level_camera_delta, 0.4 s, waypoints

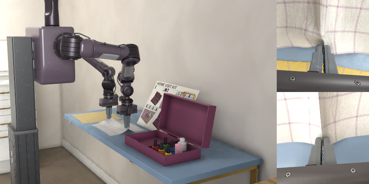R -64 564 2042, 0 100 0, 86 0 50, 3. L -184 564 2249, 0 100 -1, -87 0 -50, 3. Base. Camera 607, 0 18 98, 100 0 0

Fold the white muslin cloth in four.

R502427489500501500502 L514427495501500500501 B500500500
